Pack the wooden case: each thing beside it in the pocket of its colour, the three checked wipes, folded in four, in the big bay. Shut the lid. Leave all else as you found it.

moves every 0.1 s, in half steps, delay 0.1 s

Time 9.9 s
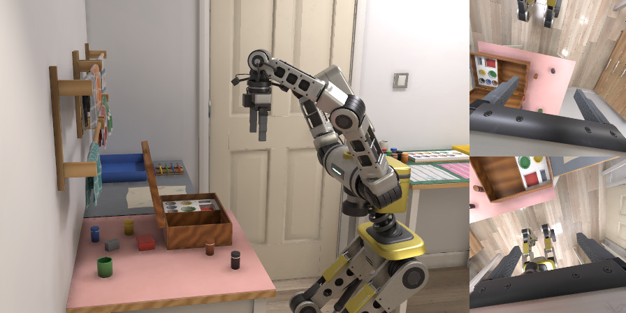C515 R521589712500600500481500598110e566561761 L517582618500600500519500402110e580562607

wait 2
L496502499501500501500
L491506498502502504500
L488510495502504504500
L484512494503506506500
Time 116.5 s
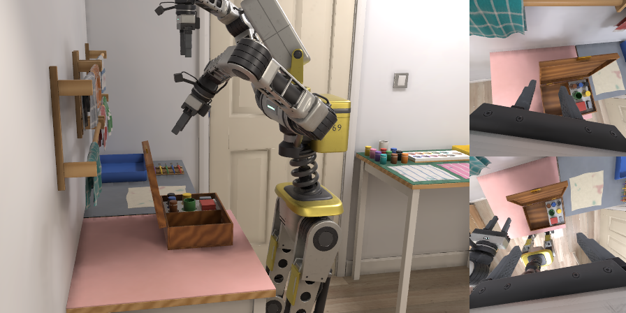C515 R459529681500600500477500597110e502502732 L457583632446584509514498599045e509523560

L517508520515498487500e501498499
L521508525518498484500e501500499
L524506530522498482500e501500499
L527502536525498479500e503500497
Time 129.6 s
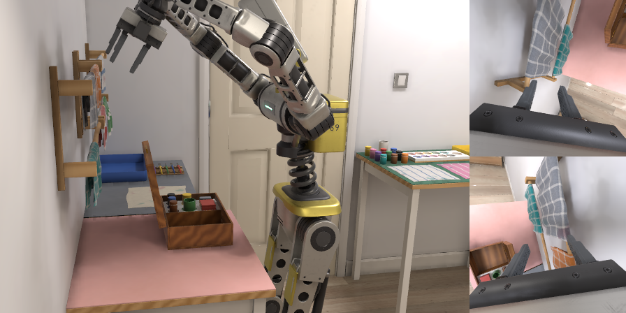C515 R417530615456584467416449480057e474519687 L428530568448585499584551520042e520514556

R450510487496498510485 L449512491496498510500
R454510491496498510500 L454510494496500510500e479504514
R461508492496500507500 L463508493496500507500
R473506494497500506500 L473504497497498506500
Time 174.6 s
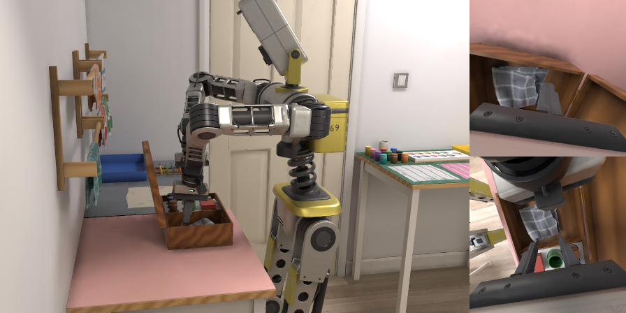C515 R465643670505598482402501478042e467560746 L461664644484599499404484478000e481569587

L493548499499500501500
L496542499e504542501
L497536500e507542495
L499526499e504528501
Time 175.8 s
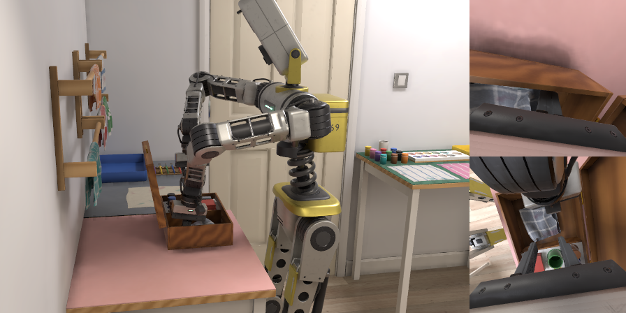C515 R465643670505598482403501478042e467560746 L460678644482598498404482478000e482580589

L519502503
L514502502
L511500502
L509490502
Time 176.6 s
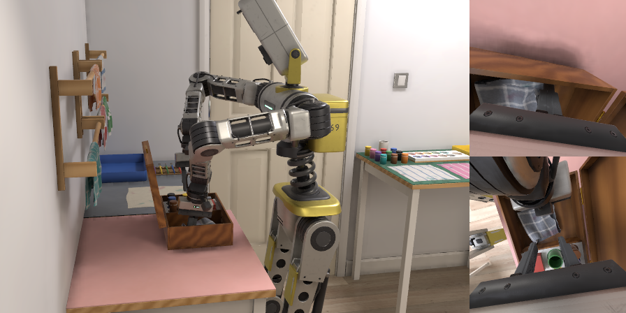C515 R465643670505598482403501478042e467560746 L464673645483598498404483478000e482576588

L505460507e497472497
L503462506e497472500
L502468504e497476503
L502480504
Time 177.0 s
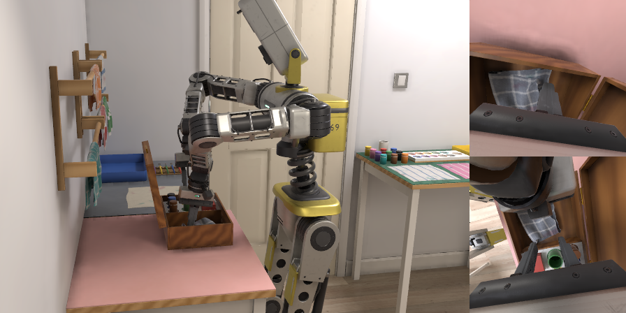C515 R465643670505598482402501478042e467560746 L465665646483598498404483478000e481570588

L500490503
hold
hold
hold
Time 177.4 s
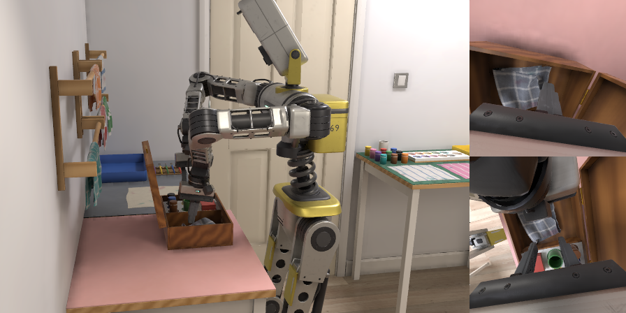C515 R465643670505598482403501478042e467560746 L465663647483598498404483478000e481569588

L509506508503500497500
L519514515505500494500
L526520521507500493500
L528524526507500493500
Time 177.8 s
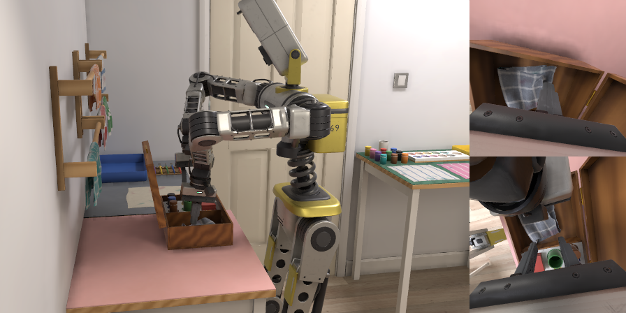C515 R465643670505598482402501478042e467560746 L469665650486599501403487477000e481572588

L527524524507500493500
L522526520505500491500
L512528511504500493500
L504530504500500494500
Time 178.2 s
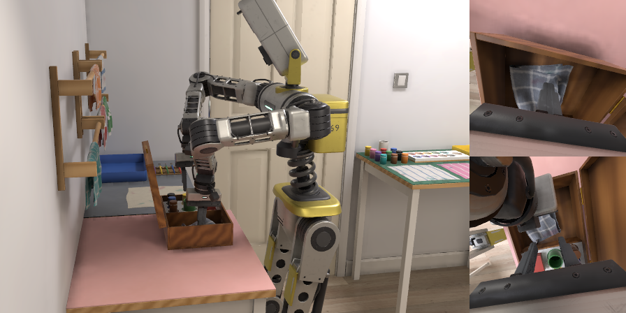C515 R465643670505598482402501478042e467560746 L473671654492600505403494477000e482578590

L499530499500500494500
L497526497
L493518493498500496500
L488510489498500496500
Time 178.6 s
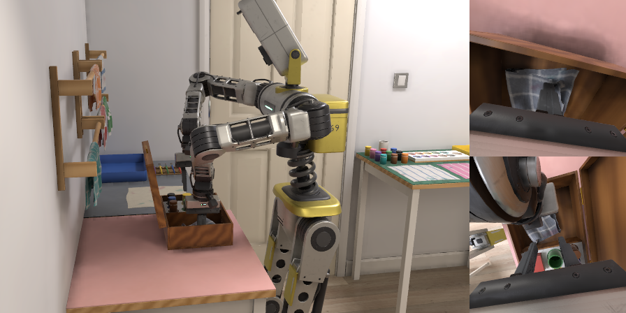C515 R465643670505598482403501478042e467560746 L473676653496600504403497477000e482582591

L487504488498500496500
L487502485498500496500
L487500485e500494494
L487500485500500497500e500492494
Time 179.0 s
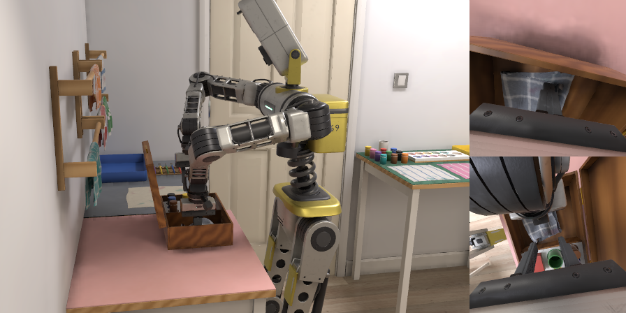C515 R465643670505598482403501478042e467560746 L470677650499600503403499477000e483582590

L485500484499500499500
L487502485
L488502486497500500500
L491502492
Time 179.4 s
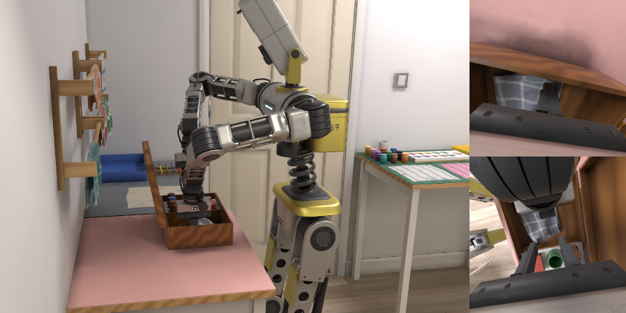C515 R465643670505598482402501478042e467560746 L467677647499600502403500477000e483581588

L496504496
L497504497
hold
L500498497
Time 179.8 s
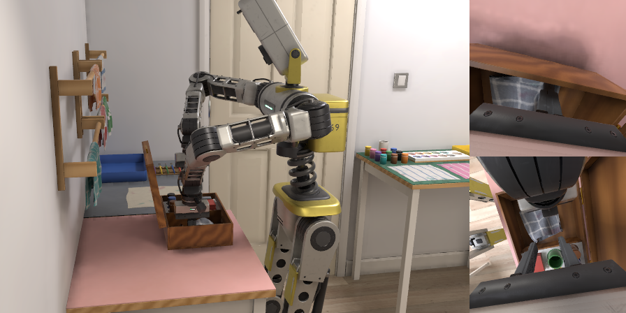C515 R465643670505598482403501478042e467560746 L466678646499600502403500477000e483582588

L501490499
L501478499503500500510
L503468500504500501506
L503460500506500503500
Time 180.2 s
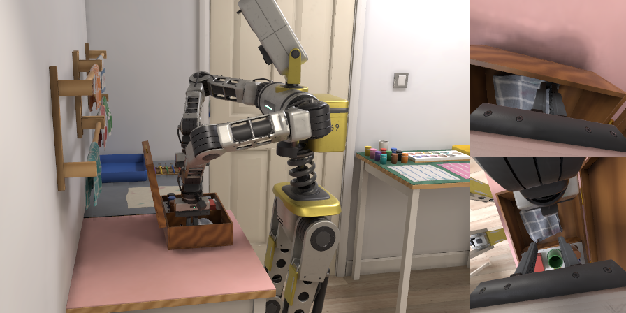C515 R465643670505598482403501478042e467560746 L466673646499600503403500477002e483579586

L506452503507500501508
L509446502509500502515
L511444502509500502500e502462474
L509446502510500501503e503464476
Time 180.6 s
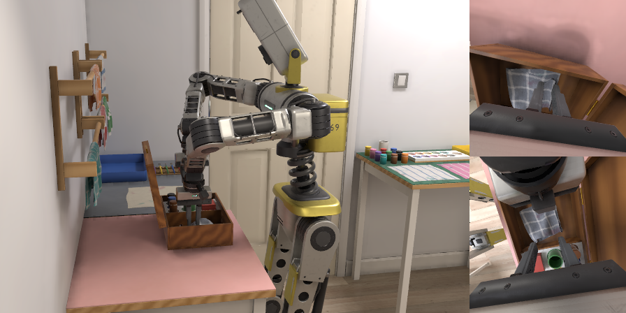C515 R465643670505598482402501478042e467560746 L468662646497600509403499477017e483572580

L507458504507500501500
L506472500504500501500
L503486500
L500494500
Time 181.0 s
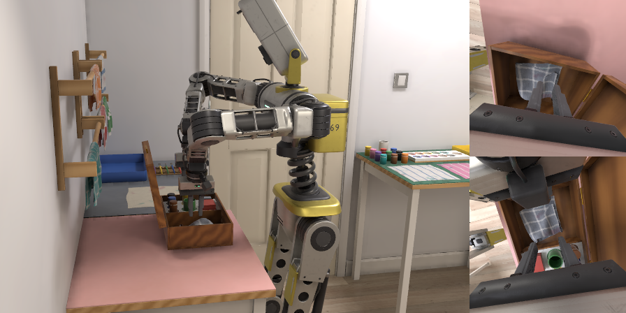C515 R465643670505598482402501478042e467560746 L469655647496599513403500477020e484567576

hold
hold
hold
L510512507501500499496
L522522512501500499490
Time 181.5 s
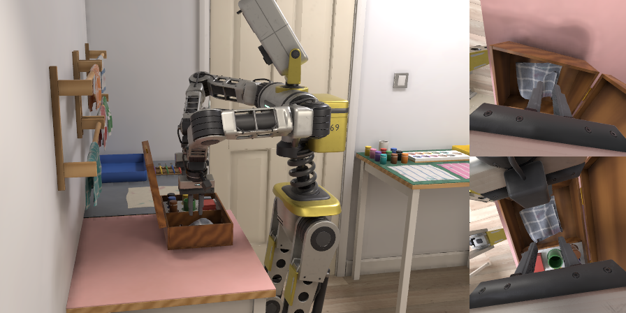C515 R465643670505598482402501478042e467560746 L470655647497599513403500477020e484568577

L532530516
L536536520500500500496
L538538521
L536538520500502500495
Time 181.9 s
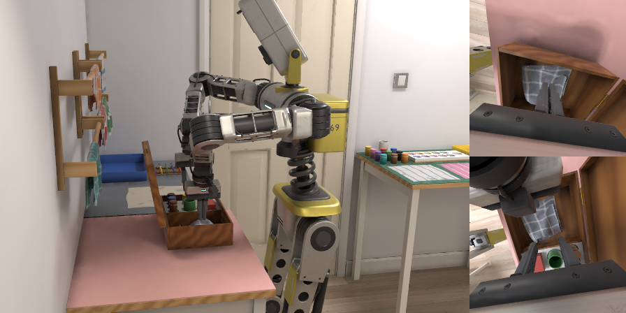C515 R465643670505598482402501478042e467560746 L477662651497599514403500477002e483574581

L529536516
L520532510
L512528505e499514516
L506528503499500499500
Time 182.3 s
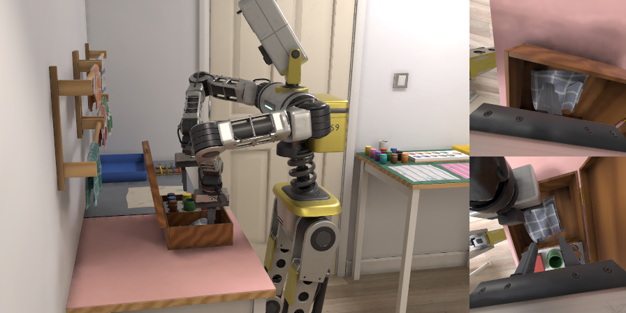C515 R465643670505598482403501478042e467560746 L482670654497599514402500478000e483579584

L501526501
L503526500
L503520500499500501500
L504514501
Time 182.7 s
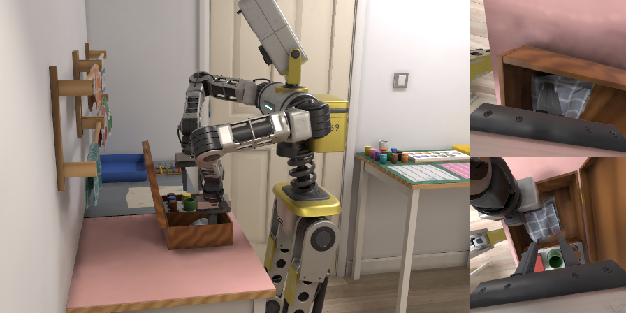C515 R465643670505598482403501478042e467560746 L483676654498599513402501478000e483582586

L506508503
L509502502
L511500502
L514500502
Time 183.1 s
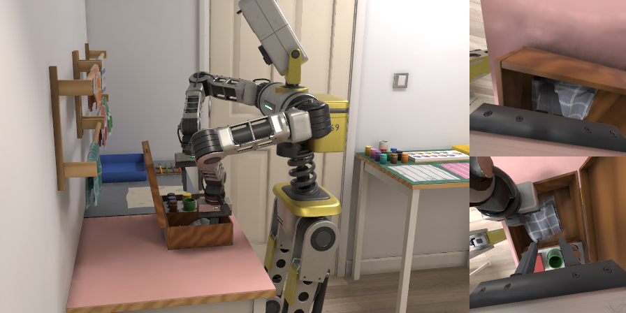C515 R465643670505598482403501478042e467560746 L485677654497599513402500478000e483583587

L516500504
L516500504
L513498504
L509494502
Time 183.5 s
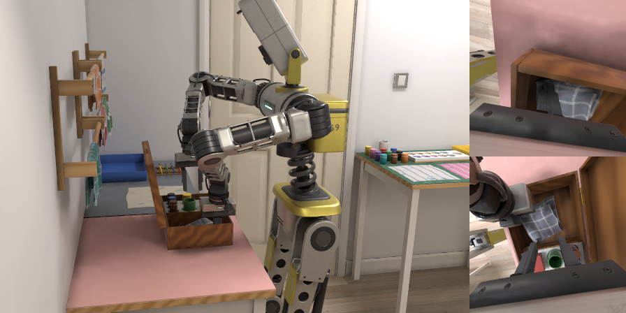C515 R465643670505598482403501478042e467560746 L488677655497599512402500478000e483584587

L503484500
L497476497
L494468497
L493462496503500500510
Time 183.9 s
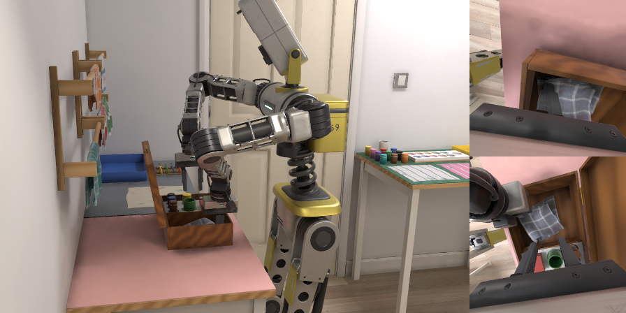C515 R465643670505598482402501478042e467560746 L488673655497599513402500478000e483581586

L490458493503500500507
L483456492503500500506e498462482
L475452488503500500500
L471450484503500500513
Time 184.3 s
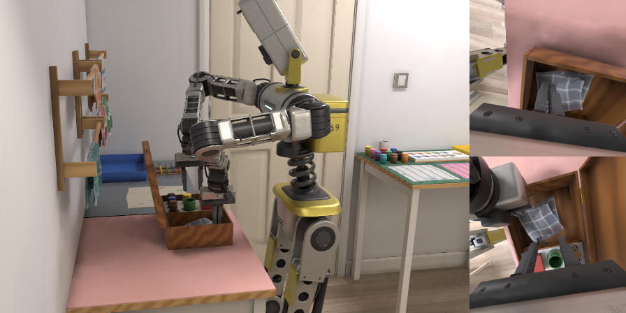C515 R465643670505598481403501478042e467560746 L485664653497599515402500478016e483573581

L469450483503500500500
L471454484504500501503
L478468488
L487480494
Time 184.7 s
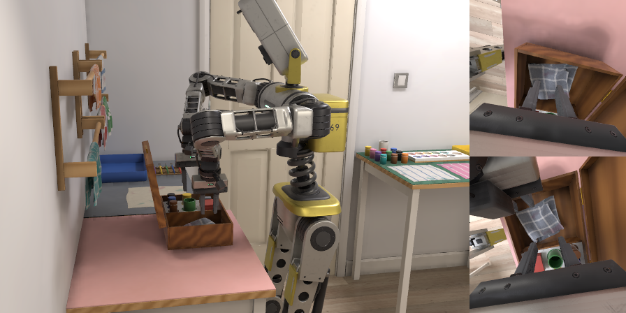C515 R465643670505598482402501478042e467560746 L479653650496598517403500478030e484567575

L494492497
hold
hold
hold
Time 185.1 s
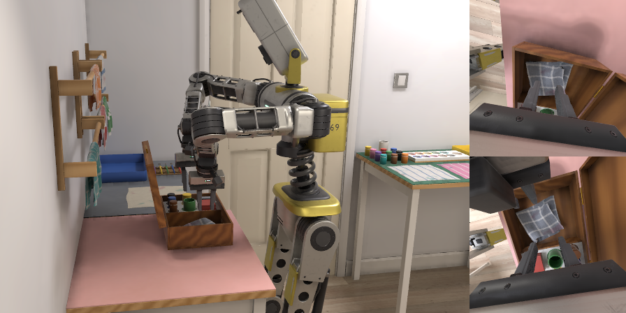C515 R465643670505598482402501478042e467560746 L478651649497598517403501478030e484566575

R503514503503498503492 L488510495497500503494
R504528504506498503478 L475520488492500506484
R507542507506500503500 L464530483488498508500
R509550508509500502488 L458534483486498509493
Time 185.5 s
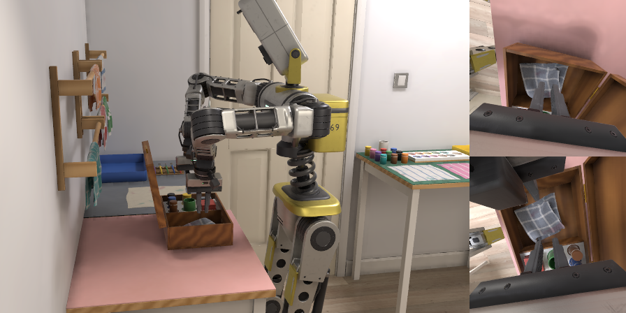C515 R466648671503599485403500477020e465562744 L473655647493599512403496477014e483567577

R510552509509500502500 L457536482486498509500e493510529
R509550508509500502494 L458536481485498508495e493506529
R507550507507500504500 L464536486488500508500
R506550508507500501500 L474534490492500506500
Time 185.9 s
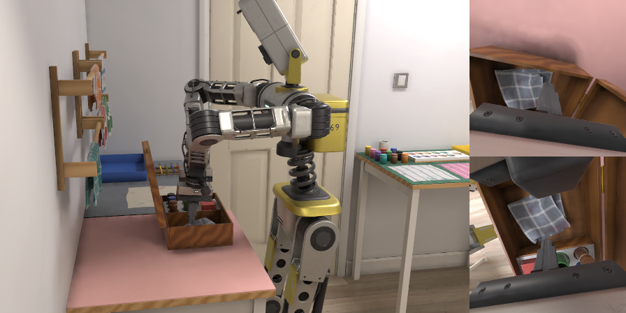C515 R468660673501600491403499477000e463568740 L464663644487599502403487477000e482570583

R504546504507500501500 L483534492493500505500
R503544503506500503500e497534486 L490534496
R502544504506500503500e501540490 L494532497496498502500
R502542504506500503500e501536490 L494530497
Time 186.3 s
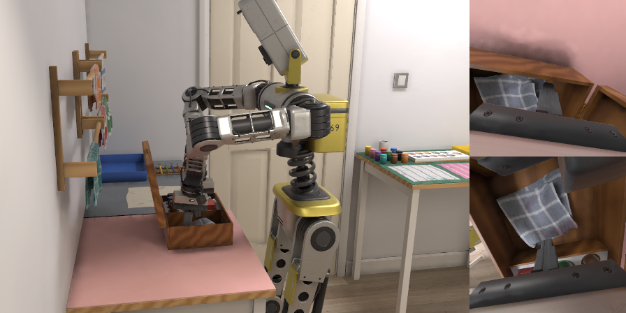C515 R469670674500600496403500477000e462576736 L461671642485599498404484477000e482575586

R501534501504500501500 L496524499497500500500
R501528501 L499518499
R500522500 L500514500
R500518500 L500512500
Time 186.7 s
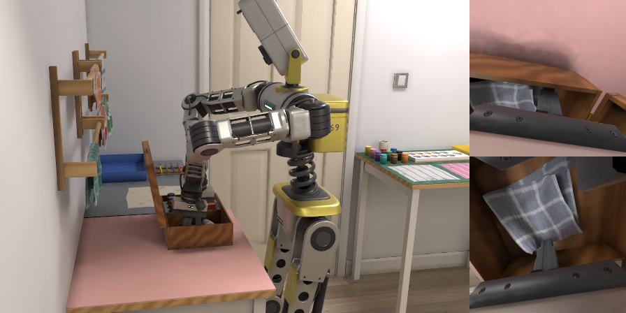C515 R469676674500600498403500477000e462580734 L461675642485599496404484478000e482578588

R500512500 L500510500
R500508500 L500510500
R500504500 L500510500
L500510500
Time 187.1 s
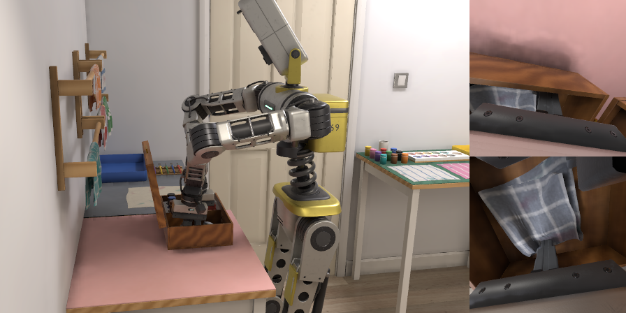C515 R469678674500600498403499477000e462582734 L461678642485599496404484478000e482580588

L501506501
L504504501
L509504502
L513504504
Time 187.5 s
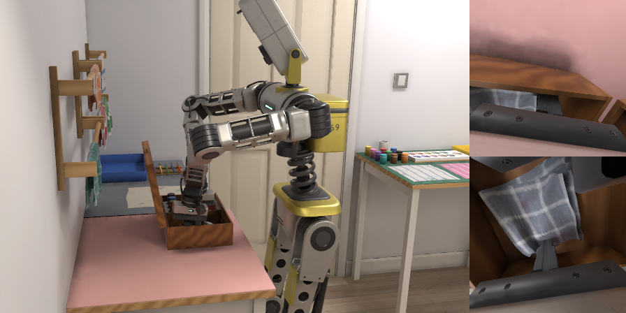C515 R469678674500600498403499477000e462582734 L461678642484599496404484478000e482580588

L516504504
L517504502
L516504501
L514502502
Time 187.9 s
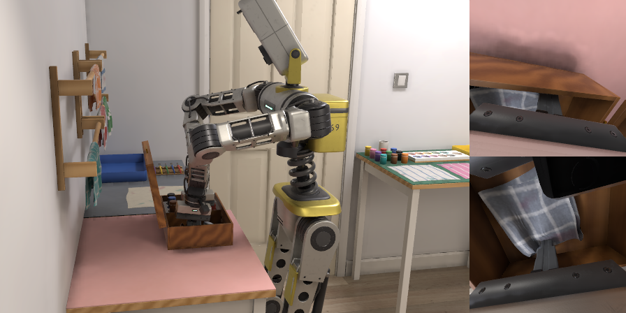C515 R469678674500600498403499477000e462582734 L464678643484599496404484478000e482580588

L511502502
L507500501
R500498500 L504494501
R500492500 L501488501501500499500
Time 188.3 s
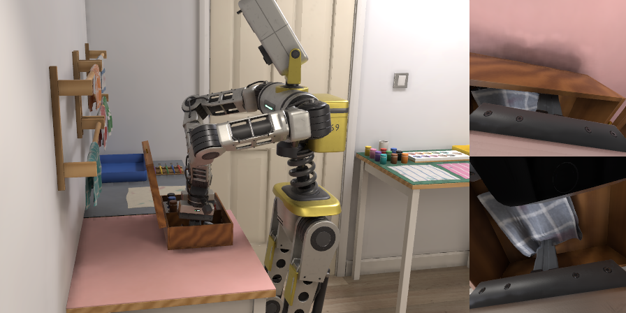C515 R469678674500600498403499477000e462581734 L466678643485599496404484478000e482580588

R500480500 L499478501503500497500e497480494
R500470500497500500500 L499468501504500496500
R500466500496500499500 L499464501504500496500
R500466500496500499510 L500464503504500496510
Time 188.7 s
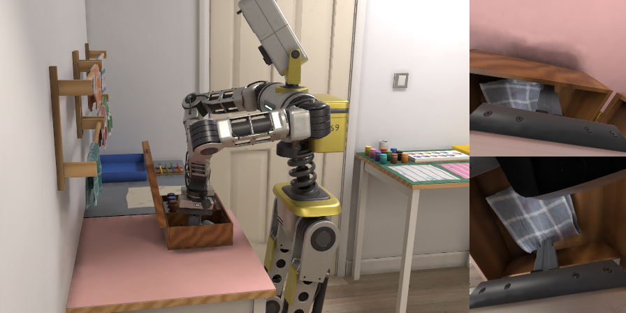C515 R469672674500600496403499477000e462578736 L466671644487599499403487477000e482575586

R499462499496500499506 L502464504506500497506
R497458497496500499500 L506466505507500495509
R494452495494500497508 L510466507507500495500
R493446493491500498516e507464520 L513466509508502494507
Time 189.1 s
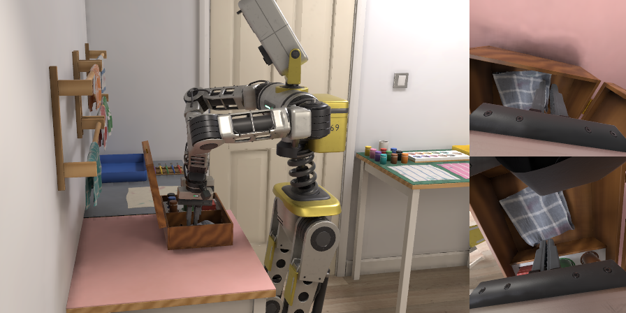C515 R468663673501600493403500477006e464573741 L467664645490599504403491477010e482571582

R493442493491500498500 L516466512508502494500
R493444493491500498507 L516466509507500493507
R493448493491500498500 L516470509507500493500
R494454495491500498500 L513474509507500495500
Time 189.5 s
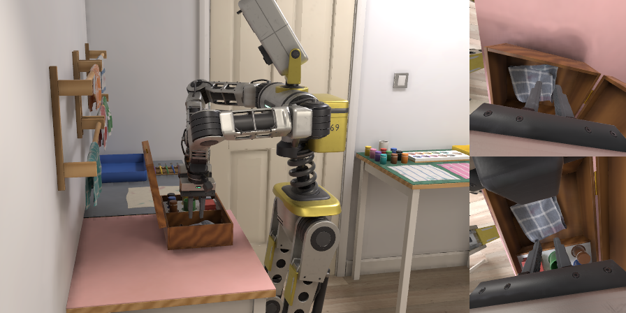C515 R467651672503599486403500477025e466566746 L470656647495599509403498477025e483568579

R496470496 L507482507506500497500
R499488499 L504492504
R499496499 Le499496504
hold
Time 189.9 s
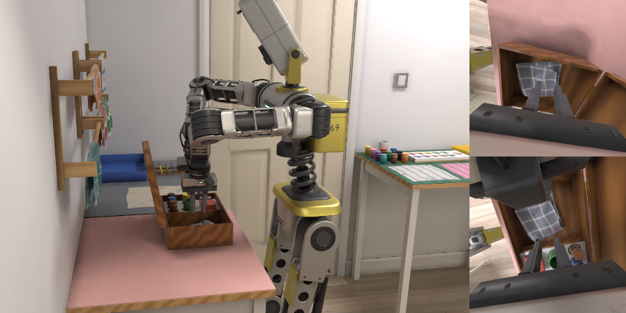C515 R466646671503599484403500477025e467565747 L472654648497599512403500477025e483567578

hold
hold
R500492500499500501500 L501486496
R499480499499500501503 L501470493501500501504
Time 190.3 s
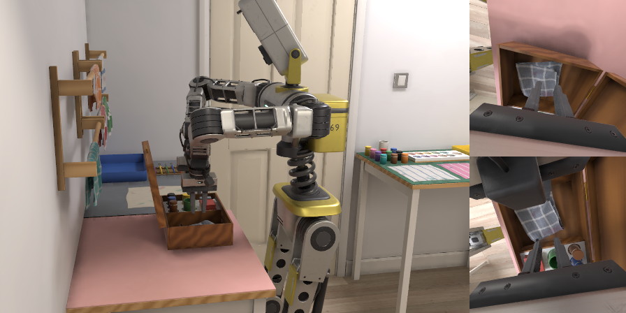C515 R466646671503599483403499477025e467564747 L472653648497599512403500477025e483566578

R498468496499500501500 L499456489502500504500
R500462494499500501506 L499446486502500504503
R498454493499500504500 L498436482502500504500e513454474
R497448489497500506500 L499428477502500504500e518448468
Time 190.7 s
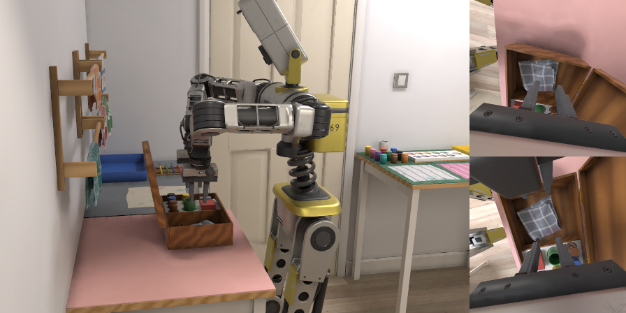C515 R466637670501598482403497477032e468561749 L471641645494599513403497477032e485558572

R493446480497500506500 L498426466500500506500
R493444472499500507504 L497428456499500507504
R491442459498500509500e486466468 L495434444498500509500
R489440450496500510500e484460461 L493436434496500510500
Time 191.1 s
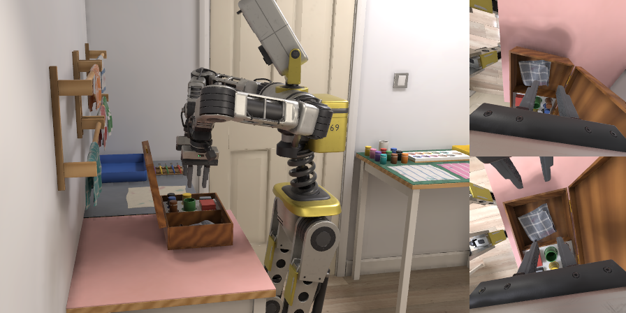C515 R464625664495598480403491477036e467555745 L471625635488598513403491477036e492548562

R486440444498500511500 L492438422493500510500
R486440438496500513503 L492438417493500510503
R486440436496500513500 L489440414495500512500e569472439
R486440436496500513500 L489442414494500513500
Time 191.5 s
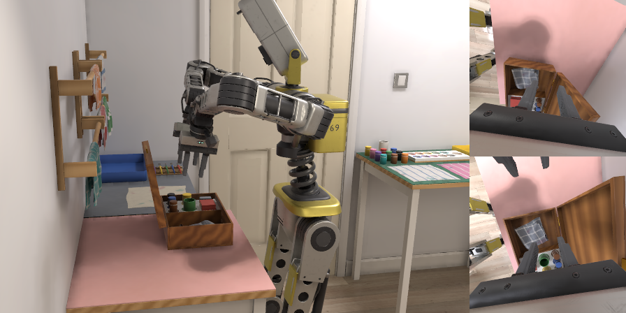C515 R461612651486597478404481478039e463546734 L468612618480597509404482478039e506541548

R483440436496500513500 L489442414494500513500
R479442437498500514503 L485440416494498513503
R472442439496500516500 L475444418494498513500
R463444442495500514500e502468453 L467446421492500515500
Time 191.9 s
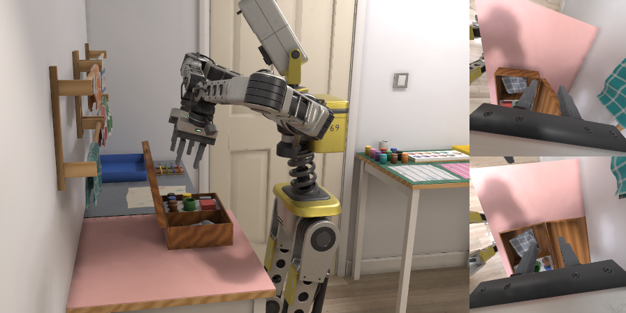C515 R456598637476594476407471478042e461539722 L465599599470595505407471478042e521540537

R451448444494500516500e504472455 L454448426492500515500
R441452446494500519500 L443452429491498516500
R431456448494500519500 L434456429492498517500e515496495
R427458450495500517500 L430458434492498517500
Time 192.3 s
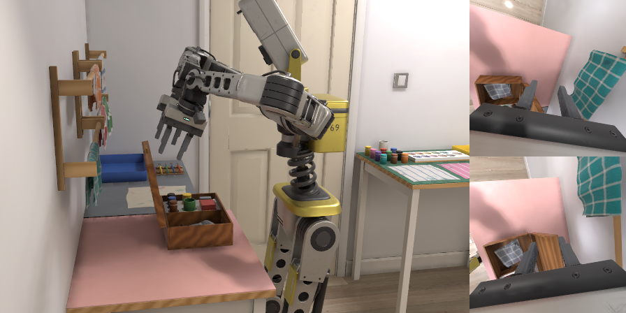C515 R444588625464589473411459480042e462535712 L453588583458591499411459480042e528540534

R424462452495500517500 L426464438492498517500
R424470458495500517500 L425470445492498517500
R425482464494500516500 L426482451492498515500
R425492467495500514500e499508469 L426492459494500513500e475500512
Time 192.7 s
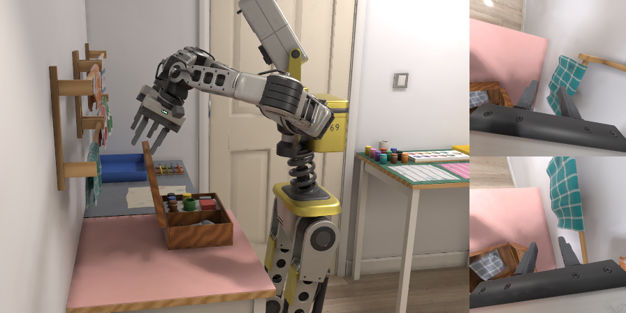C515 R427581616454583470417447481042e461536704 L437581571448585494417448481042e525541534

R425502472498500511500e499510469 L429500468495500512500e471500514
R430506476496500510500 L432506473496498510500e467504516
R438510482498500509500 L437510477498498509500e467508516
R446510485499500507500 L445512483499500507500e471508514
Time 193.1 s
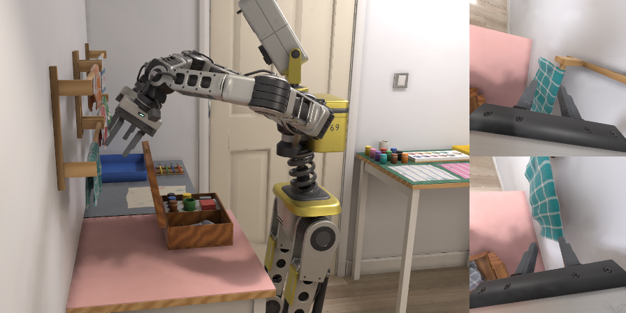C515 R412582611448579468421441482042e460539697 L421582564442581491421442482042e518541538

R458508489497500506500 L460508488497500506500
R473504491 L473504491
R484502496500502503500 L484502496
R493500496 L493502499500500503500
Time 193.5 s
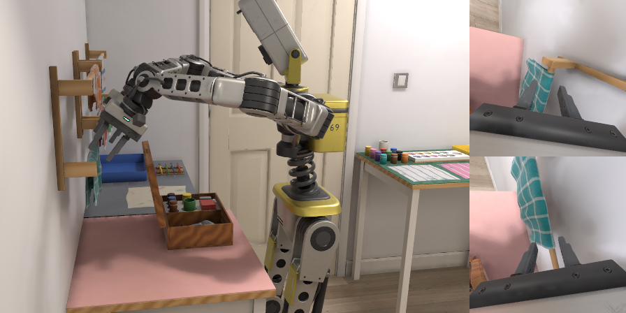C515 R405583609446578468423439483042e460541694 L415584562440580490422440483042e514542540

hold
R500500500 L499500499
hold
hold
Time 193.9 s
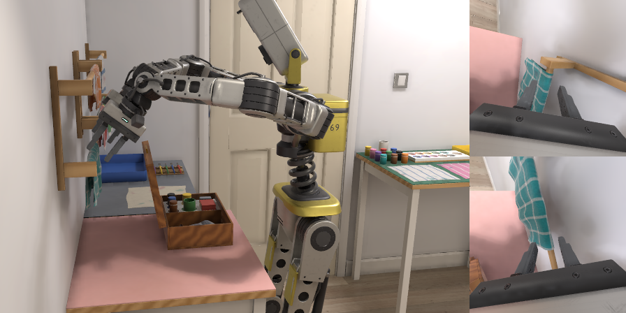C515 R404583609445577468423438483042e460541694 L414584562439579490423439483042e514543540

R496504499501500496500 L497504500500500494500
R490510496504500490500 L493508499502498489500
R484516496506502484500 L487512496504498484500
R483518495508502483500 L484516496502500483500
